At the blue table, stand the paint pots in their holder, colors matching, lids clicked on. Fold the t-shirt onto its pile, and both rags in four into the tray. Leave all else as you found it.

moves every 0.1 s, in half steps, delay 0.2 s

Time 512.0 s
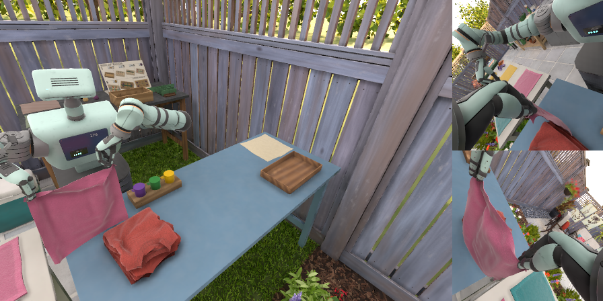C532 R367616366500600501593501464000t513534606i518541605m504542606e276600366 L404617410500600500587499549000t510458603i518461604m504455606e454606477

R504474497 L502474498500498500500
R500486500 L500486502500498500500
hold
R501496504
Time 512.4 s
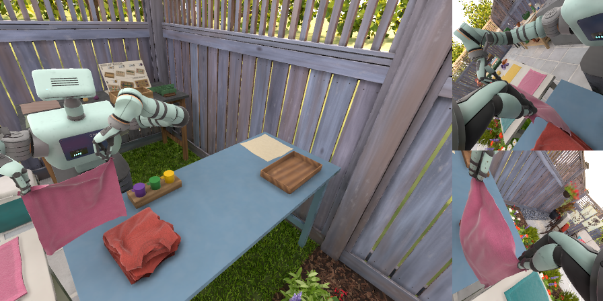C532 R368609364500600501594500465000t513534606i518541605m504542606e279598366 L405609408500600500585500552000t510458603i518461604m504455606e452601476

hold
L500498502
hold
hold
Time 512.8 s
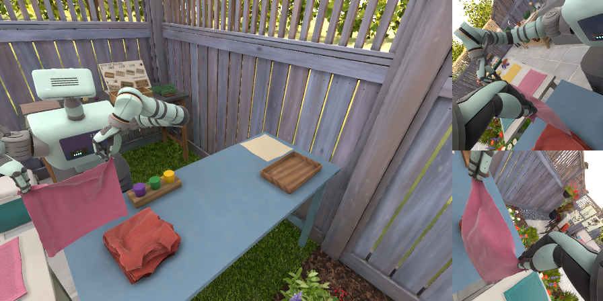C532 R368609364500600501594500465000t513534606i518541605m504542606e280597366 L405609409500600500585500552000t510458603i518461604m504455606e452600476

hold
hold
hold
hold
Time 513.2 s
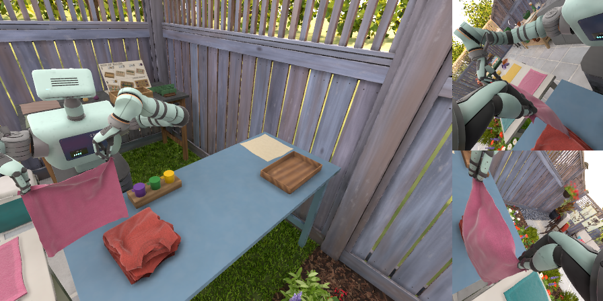C532 R368609364500600501594500465000t513534606i518541605m504542606e280597366 L405609408500600500585500552000t510458603i518461604m504455606e452600476

hold
hold
hold
hold
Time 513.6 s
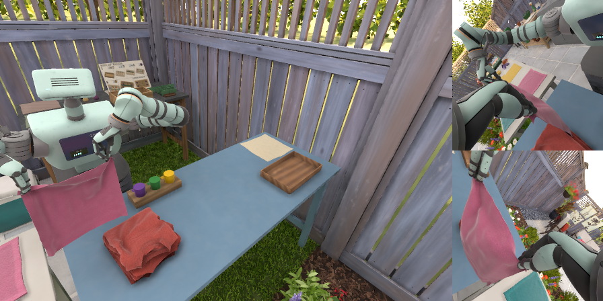C532 R368609364500600501594500465000t513534606i518541605m504542606e280597366 L405609408500600500585500552000t510458603i518461604m504455606e452600476

hold
hold
hold
hold
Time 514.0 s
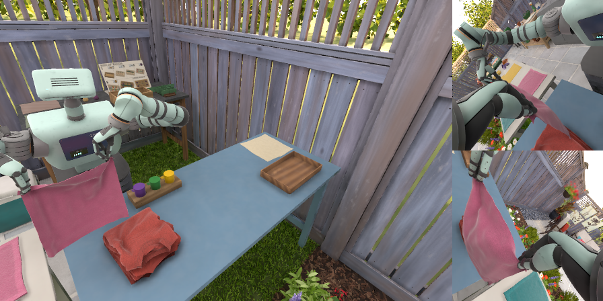C532 R368609364500600501594500465000t513534606i518541605m504542606e280597366 L405609408500600500585500552000t510458603i518461604m504455606e452600476

hold
hold
hold
hold
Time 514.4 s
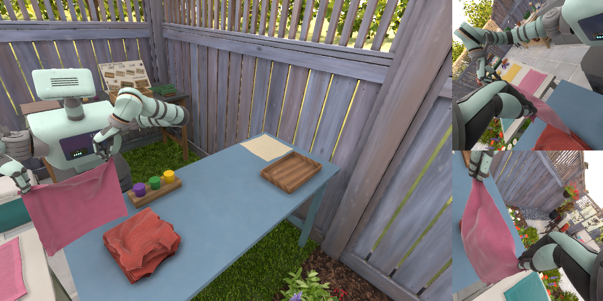C532 R368609364500600501594500465000t513534606i518541605m504542606e280597366 L405609408500600500585500552000t510458603i518461604m504455606e452600476

R501492504 L501494504
R503488504498498500500 L501488506500498500500
R507480505498496502500 L502480510500494500500
R511474506500494502500 L504474511500492500500
R513470506500494500500 L504470513500492500500
R511472504 L502472514500492500500
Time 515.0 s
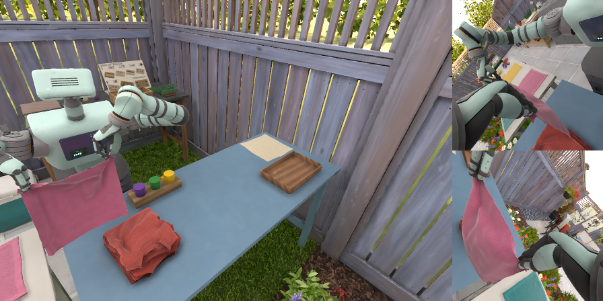C532 R369607364500600500594500466000t513534606i518541605m504542606e281597365 L405607409500600500584500554000t510458603i518461604m504455606e452599477

R507478505498496500500 L502478510500494500500
R505486505 L501484506500496500500
R503492504 L501492504
hold
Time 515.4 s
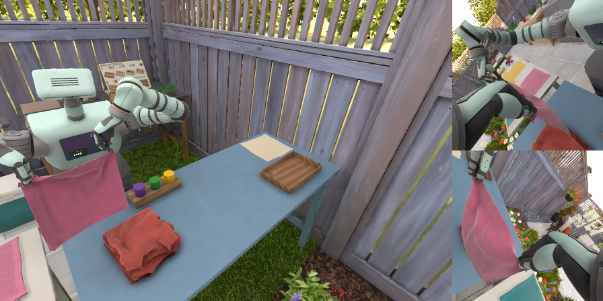C532 R371602365499600500595501470000t513534606i518541605m504542606e286595365 L406602411500600500581500559000t510458603i518461604m504455606e452595479

hold
hold
R498496502
B500501500
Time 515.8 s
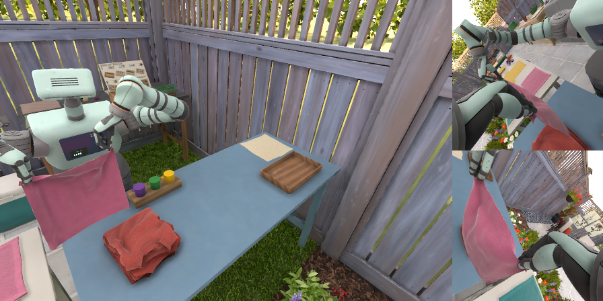C532 R372601365499600500595500470000t513534606i518541605m504542606e286594365 L406601411500600500580500559000t510458603i518461604m504455606e452595479

B501506500
L501496504 B501513500
L505496507498500500500 B502520500
B502528500
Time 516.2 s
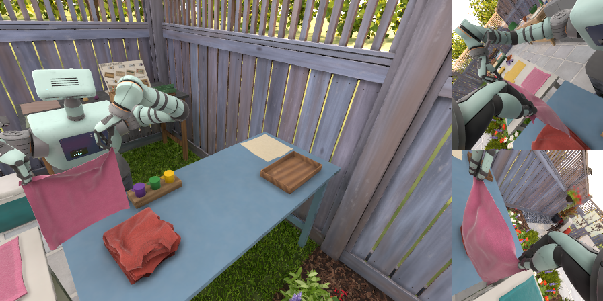C532 R372601365500600500595500470000t513534606i518541605m504542606e287594366 L406601411500600501580499559000t510458603i518461604m504455606e453595480

B503535499
B504542499
L500498502 B505548500
B505553500
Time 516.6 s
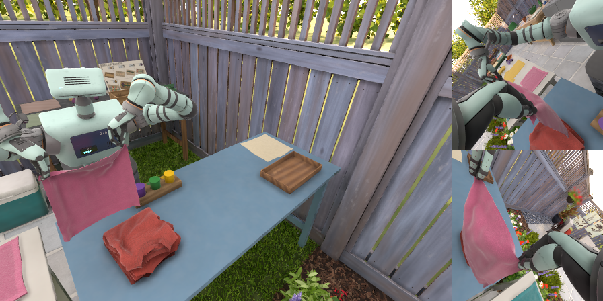C532 R382601372499600500595500470000t513534606i518541605m504542606e297594373 L416601419500600500581500559000t510458603i518461604m504455606e463595487

B505558500
B505562499
B506565499
B506567500
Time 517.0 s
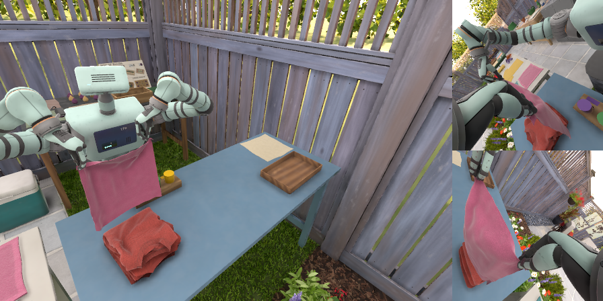C532 R400602385499600500595500470000t513534606i518541605m504542606e315594386 L435601432500600500581500559000t510458603i518461604m504455606e481595500

B506569500
B507570499
B507571499
B506570500
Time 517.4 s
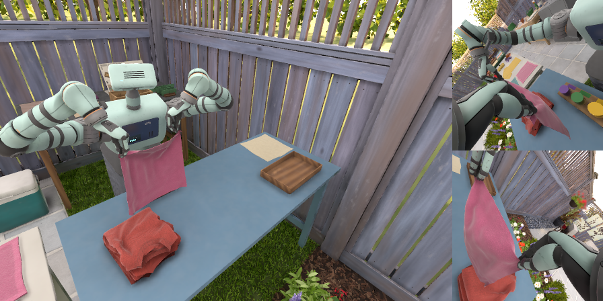C532 R424601403499600500595500470000t513534606i518541605m504542606e339594403 L459601449500600500581500559000t510458603i518461604m504455606e505595517

B506568500
B506565499
B506562499
B505559500
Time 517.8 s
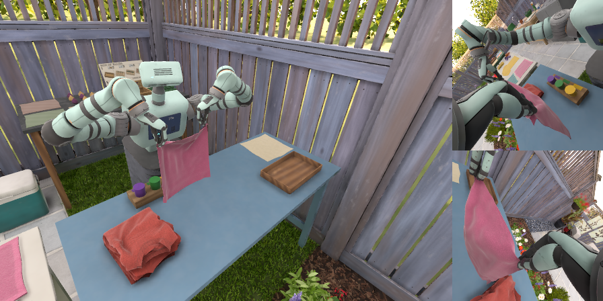C532 R449601421499600499595501470000t513534606i518541605m504542606e364594421 L484601467500600500581500559000t510458603i518461604m504455606e530595535

B505554500
B504548500
B504541500
B503535499
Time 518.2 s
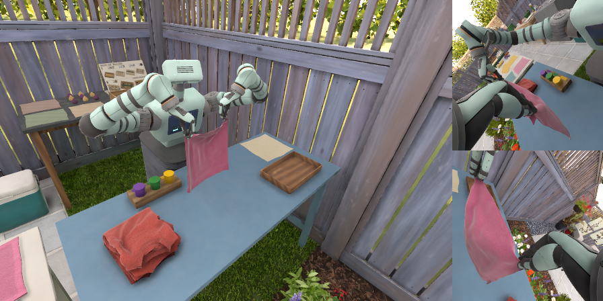C532 R471601436499600499595501469000t513534606i518541605m504542606e385594436 L506601482500600500581500559000t510458603i518461604m504455606e552595550

B502529499
B502522500
B502514500
hold
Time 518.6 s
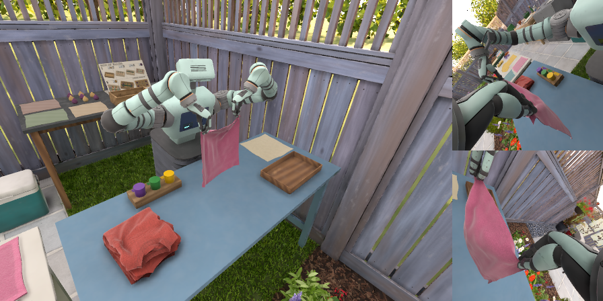C532 R484601445499600499595501469000t513534606i518541605m504542606e398594446 L519601491500600500581500559000t510458603i518461604m504455606e565595559

hold
hold
hold
hold
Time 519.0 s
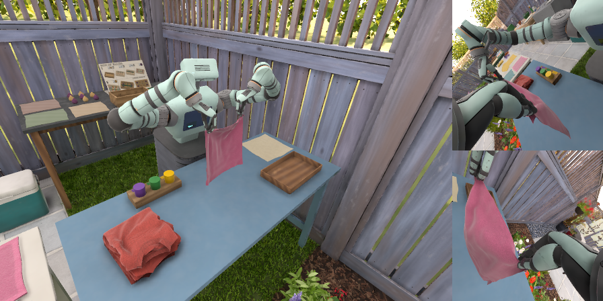C532 R487601447499600499595501469000t513534606i518541605m504542606e401594448 L522601493500600500581500559000t510458603i518461604m504455606e568595561

hold
hold
hold
hold
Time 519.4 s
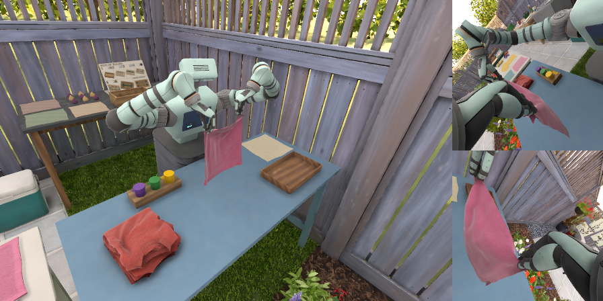C532 R486601447499600500595500469000t513534606i518541605m504542606e401594448 L521601493500600500581500559000t510458603i518461604m504455606e568595561

hold
hold
hold
hold
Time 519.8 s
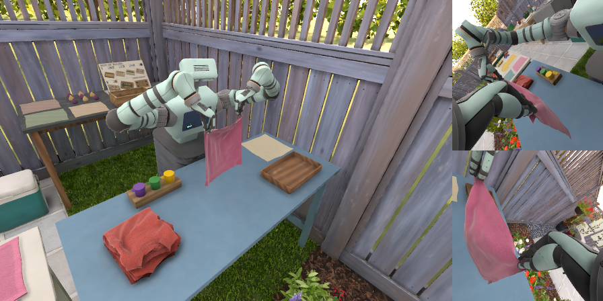C532 R486601447499600500595500469000t513534606i518541605m504542606e401594448 L521601493500600500581500559000t510458603i518461604m504455606e568595561

hold
hold
hold
hold
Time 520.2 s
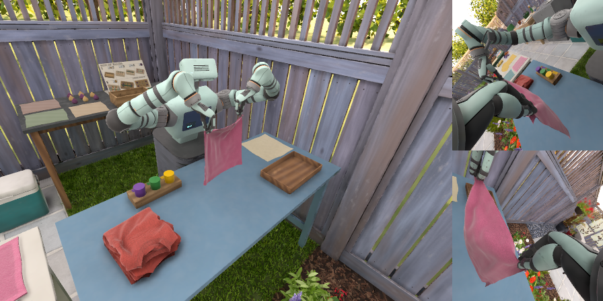C532 R486601447499600500595500469000t513534606i518541605m504542606e401594448 L521601493500600500581500559000t510458603i518461604m504455606e568595561

hold
hold
hold
hold
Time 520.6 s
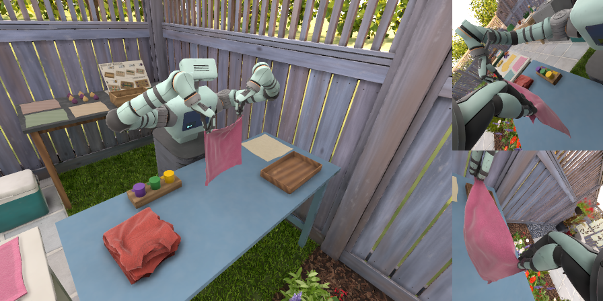C532 R486601447499600500595500469000t513534606i518541605m504542606e401594448 L521601493500600500581500559000t510458603i518461604m504455606e568595561

hold
hold
hold
R507498503500496500500 L499498506500496500500
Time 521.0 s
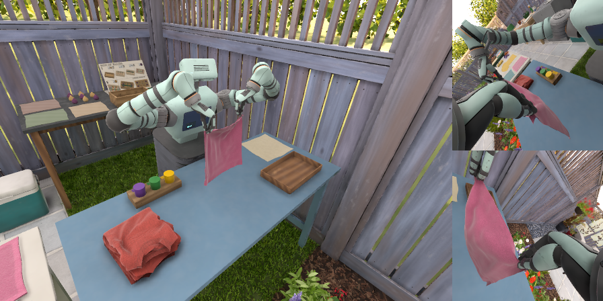C532 R486601447499600500595500469000t513534606i518541605m504542606e401594448 L521601493500600500581500559000t510458603i518461604m504455606e568595561

R515502506500494500500 L498500511500492500500
R528506508500488500500 L495502517500484500500
R538508510500482500500 L493504521500478500500
R544510511500480500500 L494504525500474500500
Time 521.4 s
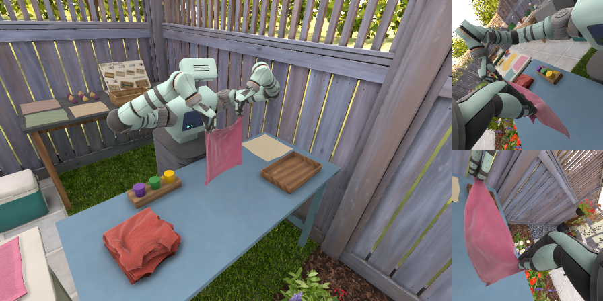C532 R488602447499600500596501471000t513534606i518541605m504542606e402595447 L521602494500600500579500561000t510458603i518461604m504455606e568595562

R548512510500480498500 L494504525500474500500
R548510508500480498500 L492504526498474500500
R546510508500478500500 L492504526500474502500
R546512510500478500500 L492504526500472502500
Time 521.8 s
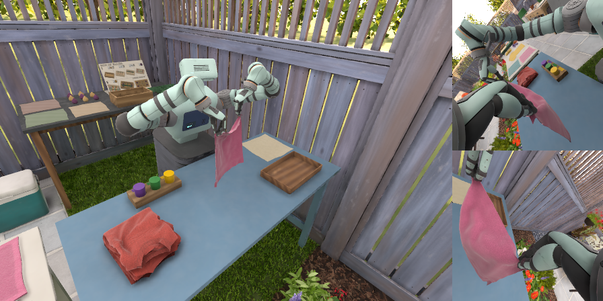C532 R497605448499600500599501485000t513534606i518541605m504542606e411597445 L520603498501600500567500575000t510458603i518461604m504455606e570593568

R546512508500480498500 L492506524500472500500
R546510508500480498500 L492506524500474500500
R544512509500478498500 L491506522500474500500
R544512511500478498500 L491508520500474500500
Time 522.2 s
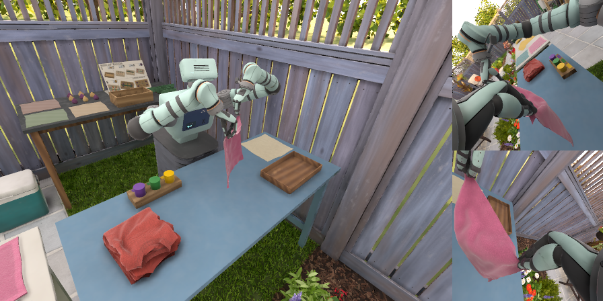C532 R508608450499600500600501502000t513535606i518541605m504542606e422600445 L518605503500600500550500587000t510458603i517461604m504455606e572591576

R545512515500480500500 L491508518500474500500
R544512519498480500500 L490508516500474500500
R544512521498480498500 L492510513500474500500
R545512525500480498500 L492510512500476500500
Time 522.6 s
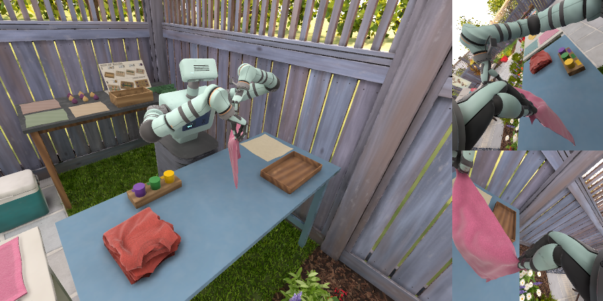C532 R518611452500600501598500518000t513535606i518541605m504542606e433603446 L516607507500600500531500595000t510458603i517461604m504454606e571587581

R543512527500480498500t503528487 L491508510500476500500
R541512528500480500500 L491510508500476500500
R541512528500480500500 L489512506500476500500
R541512528500480498500 L489512506500476500500
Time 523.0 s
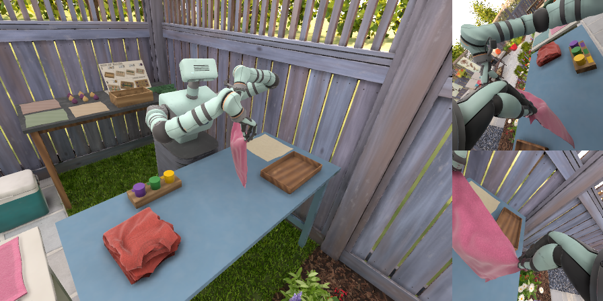C532 R528614456500600500594500533000t513535605i518541605m504542606e443606449 L515610510500600500512500599000t510458603i517461604m504455606e570584583

R541512528500480498500 L489512506500476500500
R541512528500480500500 L489512504500476500500
R541512528500480500500 L488512502500476500500
R537516524500480498500 L488514500500476500500
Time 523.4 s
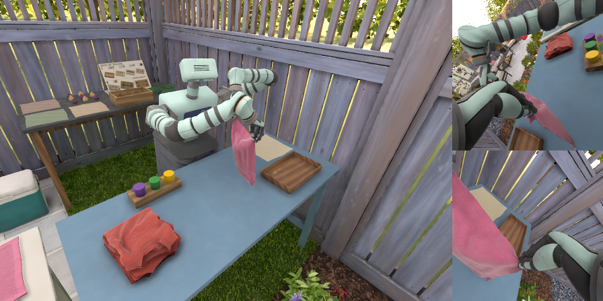C532 R538618462500600500588500547000t512535605i518540605m504542606e454607454 L513613511500600500494500600000t510458603i517461604m504455606e568580582

R530516521498480498500 L490512500500476498500
R516508511498488498500 L492506501500484498500
hold
R496498503
